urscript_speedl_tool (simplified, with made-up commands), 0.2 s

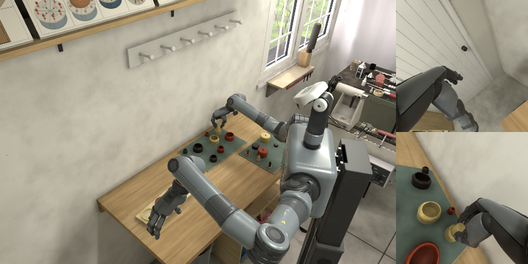R 149 1220 1697, 1 100 0, -98 1 21, 18, tips 17 30 124, 25 65 124, 6 63 124, -14 42 57. L -96 939 748, 0 100 1, 74 0 67, 96, tips 17 13 122, 29 -106 123, 6 -107 125, -18 -107 121. Camera 2169, 1 60 80, 100 -2 0

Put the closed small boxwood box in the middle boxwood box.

right: speedl(in_tool([0.000, 0.001, 0.026, 0.00, 0.00, 0.00]), a=5)
right: rq_move(246)
right: set_thumb([0.000, 0.000, 0.000])
right: set_index([0.000, 0.000, 0.000])
right: set_middle([0.000, 0.000, 0.000])
right: set_ring([0.000, 0.000, 0.000])
left: speedl(in_tool([0.000, 0.000, 0.000, 0.00, 0.00, 0.00]), a=5)
left: rq_move(0)
left: set_thumb([0.000, 0.000, 0.000])
left: set_index([0.000, 0.000, 0.000])
left: set_middle([0.000, 0.000, 0.000])
left: set_ring([0.000, 0.000, 0.000])
